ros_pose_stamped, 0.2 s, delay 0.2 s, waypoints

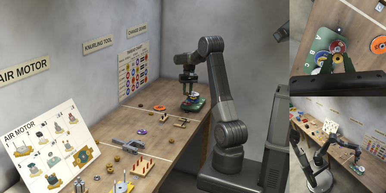R 432 -439 106, 0 1 -100, 82 57 1, 26. Base. Camera -173 1366 836, 42 -83 -37, -89 -45 1
pose: {position: {x: 0.4321, y: -0.4391, z: 0.1064}, orientation: {x: 0.463, y: 0.886, z: 0.003, w: 0.000}}
gripper: {position: 0.0265}
base: {forward: 0.0000, left: 0.0000, turn_left: 0.000}

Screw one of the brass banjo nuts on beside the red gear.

pose: {position: {x: 0.4328, y: -0.4367, z: 0.1064}, orientation: {x: 0.464, y: 0.886, z: 0.003, w: 0.000}}
gripper: {position: 0.0000}
base: {forward: 0.0005, left: -0.0006, turn_left: 0.000}
